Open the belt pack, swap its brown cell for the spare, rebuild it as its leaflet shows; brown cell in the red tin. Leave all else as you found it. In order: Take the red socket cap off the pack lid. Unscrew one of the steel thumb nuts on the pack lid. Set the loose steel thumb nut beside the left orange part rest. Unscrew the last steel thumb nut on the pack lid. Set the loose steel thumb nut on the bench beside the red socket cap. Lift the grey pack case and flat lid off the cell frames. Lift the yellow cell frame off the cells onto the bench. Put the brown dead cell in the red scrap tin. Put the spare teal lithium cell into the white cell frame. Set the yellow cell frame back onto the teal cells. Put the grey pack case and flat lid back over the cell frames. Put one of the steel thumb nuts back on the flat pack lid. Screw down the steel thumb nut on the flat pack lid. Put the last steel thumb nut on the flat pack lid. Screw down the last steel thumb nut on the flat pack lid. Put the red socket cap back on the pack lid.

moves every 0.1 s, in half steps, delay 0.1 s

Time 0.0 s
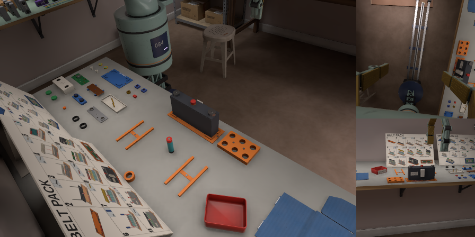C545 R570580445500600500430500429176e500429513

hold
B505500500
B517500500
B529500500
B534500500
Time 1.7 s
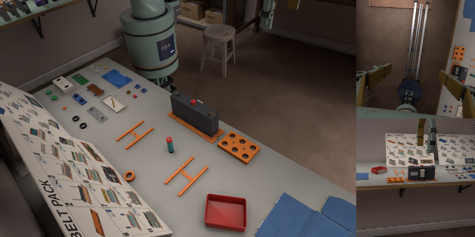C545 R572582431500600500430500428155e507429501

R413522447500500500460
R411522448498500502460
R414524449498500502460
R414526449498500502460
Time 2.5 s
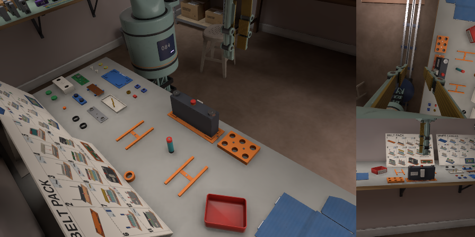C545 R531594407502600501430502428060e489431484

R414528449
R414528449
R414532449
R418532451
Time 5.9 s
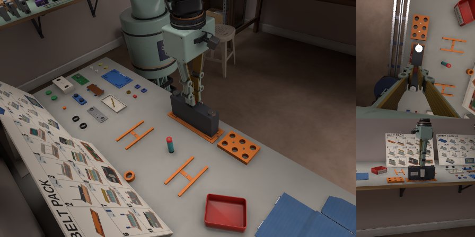C545 R501621388500600500430500428015e480445459

hold
hold
hold
hold
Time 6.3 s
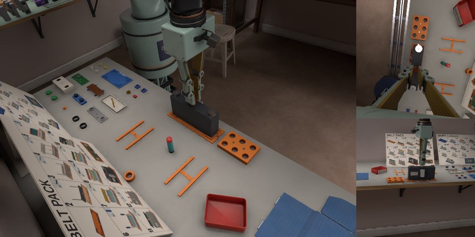C545 R501620388500600500430500428015e480444460

R500486500
R498474502500504500500
R489468513502522500500
R477472527502542500500
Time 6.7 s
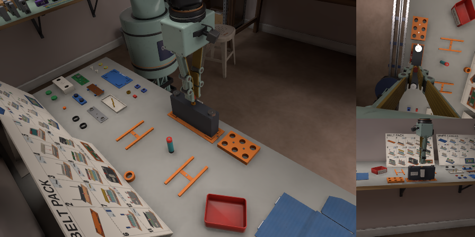C545 R500616389500600500428500431015e479442462

R459478549500552500500
R447490568500554500500
R440500577502552500500
R440510577504548502500
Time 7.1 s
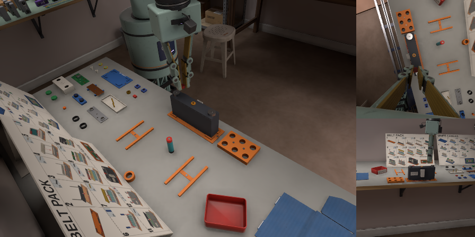C545 R489613403501600498405501469015e471434473

R442526573504548504500
R447542566504550504500
R459556549504550502500
R475568531502544502500
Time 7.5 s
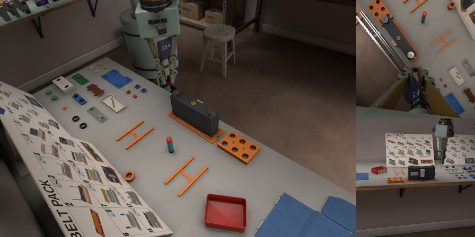C545 R478621417501600499400501507015e467433473

R490586515502526502500
R496596504
R500588500
R500566500
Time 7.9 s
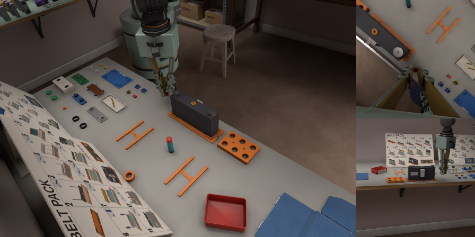C545 R476639419500600501402500518015e468442460

R500538500
R500518500498500500514
hold
hold
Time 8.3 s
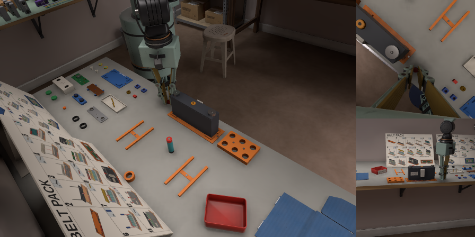C545 R476646419500600500402500518015e470449452

hold
hold
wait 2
R500502500
hold
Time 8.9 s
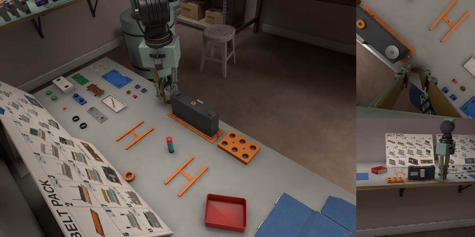C545 R476646419500600500402500518030e470449452

R500500500
hold
R500494500
R500466500
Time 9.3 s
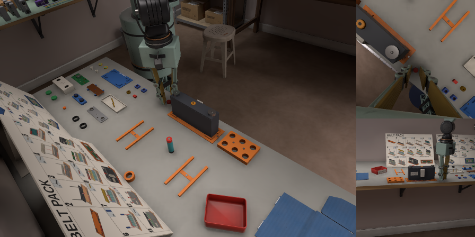C545 R476646419500600500402500518030e470449452

R500434500
R500408502
R502398498502502500500
R513406486502520500500
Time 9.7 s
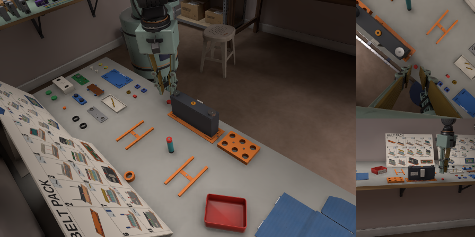C545 R476631419500600499402500518030e468440463

R525424469502536500500
R544444447502542502500
R561454431502544500500
R571468419500540500500
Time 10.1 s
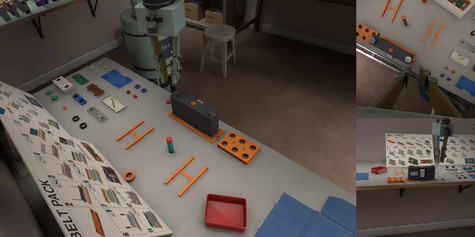C545 R483614410500600500410500543030e469432475

R571478417500538500500
R573488415500536498500
R573498413498536498500
R575508415498540498500
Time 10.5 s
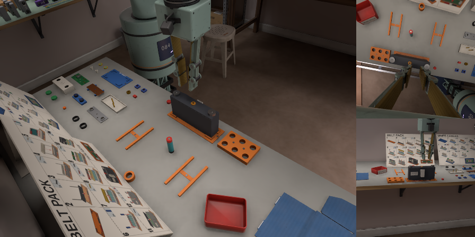C545 R501610390499600501429498570030e479439466

R573516419496544498500
R557532433496546498500
R541542453496544496500
R521536475496528496500
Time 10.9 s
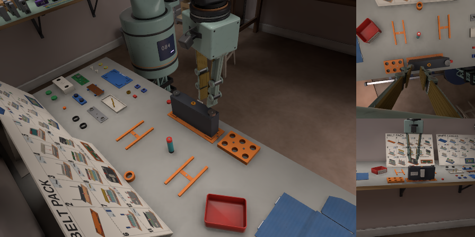C545 R513614376498600502453497588030e485447458

R507524493
R500512500
hold
hold
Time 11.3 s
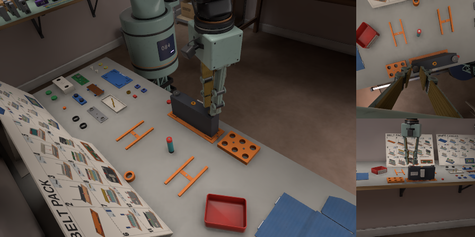C545 R514618374500600501460499592030e487451454

hold
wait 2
R500502500
R500506500
R500508500
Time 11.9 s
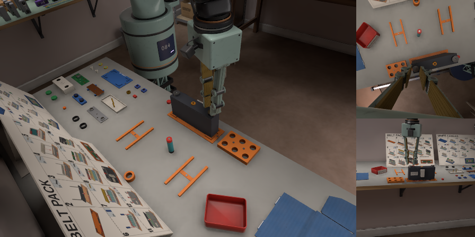C545 R514618374500600500460500592030e487451454

R500506500
R500506500
R500508500
R500512500
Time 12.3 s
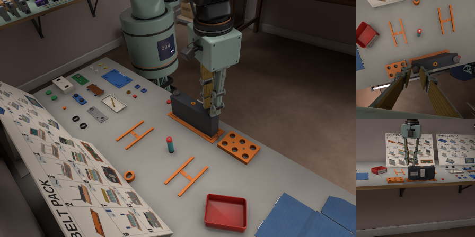C545 R514620374500600500460500592030e487452453

R500510502
R500510502
R500510500
R500510500
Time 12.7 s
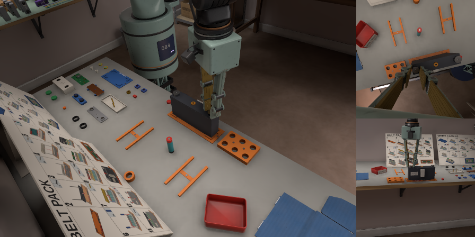C545 R514622375500600500460500592030e488453452

R500510500
R500500500
hold
hold
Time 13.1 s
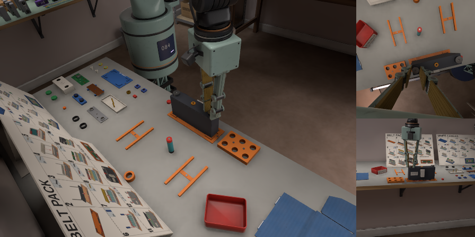C545 R514623375500600500460500592030e488453452

hold
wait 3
R498498500500502500482
hold
hold
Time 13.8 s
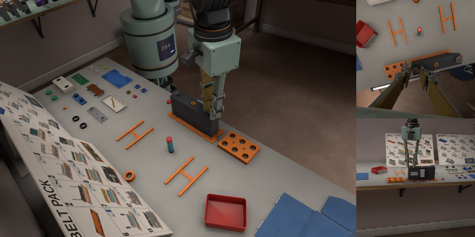C545 R514623375500600500461500592030e488453452

hold
hold
hold
hold
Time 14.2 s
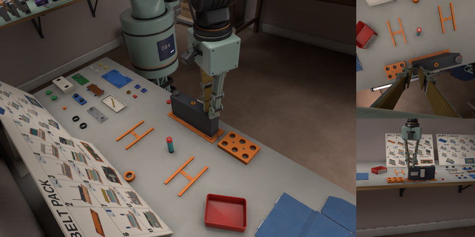C545 R514623375500600500461500592022e488453452

hold
R500500500500466500500
R500500500500430500500
R500500500500418500500
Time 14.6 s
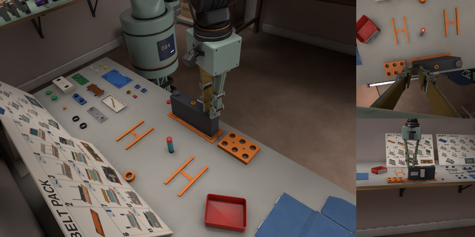C545 R514623375500600500438500579022e488453452

R500500500500420500500
R500500500500422500500
R500500500500422500500
R500500500500420500500
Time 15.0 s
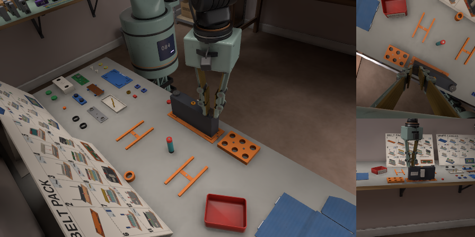C545 R514623375500600500404500529022e488453452

R500500500500420500500
R500500500500422500500
R498500500500422500500
R498500500500420500500
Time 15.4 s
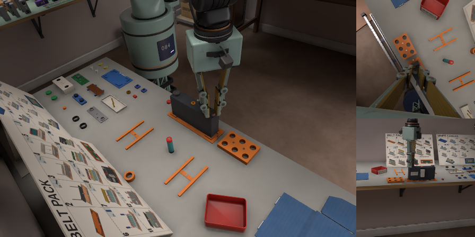C545 R514623374500600500405500468022e488453452

R498500500500420500500
R500500502500422500500
R500500502500422500500
R498500500500420500500
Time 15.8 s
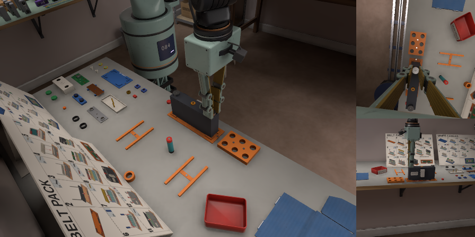C545 R514623374500600500435500424022e488453452

R498500500500420500500
R498500500500420500500
R500502500500422500500
R500502500500422500500
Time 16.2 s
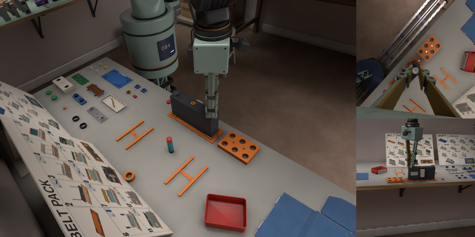C545 R514623375500600500498500400022e488453452

R500500500500420500500
R498502500500420500500
R498502500500422500500
R500502500500422502500
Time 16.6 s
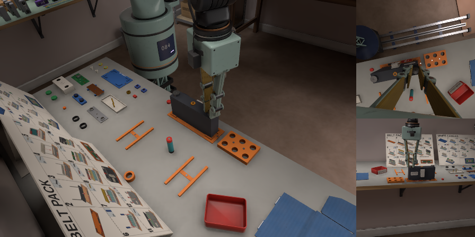C545 R514623375500600500556500417022e487453452

R500502500500420502500
R500502500500420500500
R500502498500422500500
R500502498500424500500
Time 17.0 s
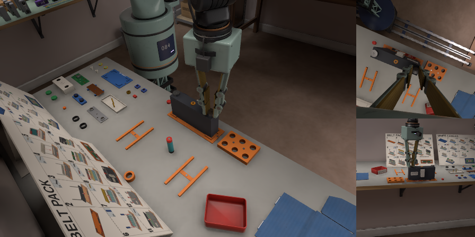C545 R514623375500600500591500458022e487453452

R500502498500442500500
R500502498500466500510
R500502500500484500509
hold
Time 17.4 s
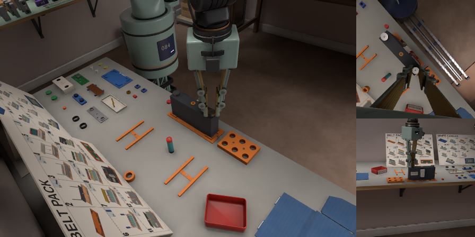C545 R514623375500600500600500494022e487453452

hold
R500498498500508500500
R500500500500534500500
R500500500500564500500
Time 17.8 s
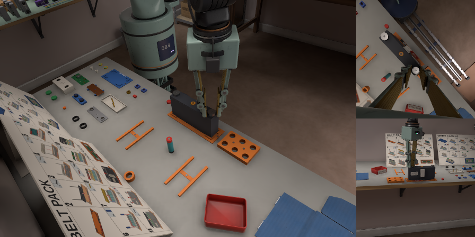C545 R514623374500600500599500490031e487453452

R502500500500578502500
R500500500500580502500
R500500500500580500500
R500500500500580500500
